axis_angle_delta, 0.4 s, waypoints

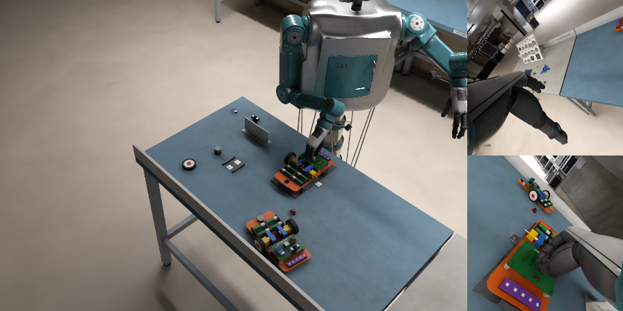R 346 -162 68, 4 -1 -100, 63 -77 3, 8, tips 15 35 124, 21 57 125, 9 59 125. L 466 280 328, 0 0 -100, -100 0 0, 96, tips 15 12 123, 21 -106 124, 4 -106 125. Base. Camera 1694 -547 1389, -72 3 -69, 4 100 0

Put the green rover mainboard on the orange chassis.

right position: 0.0 -0.1 -1.5; rotation: 0.50 0.86 0.05 0.4; gripper: 0.0; thumb: 0.6 4.1 -2.3; index: -0.1 -2.1 -1.0; middle: -0.4 -2.0 -1.0
left position: 0.1 0.0 -0.1; rotation: 0.43 0.85 0.29 0.1
base: 0.0 0.0 0.0
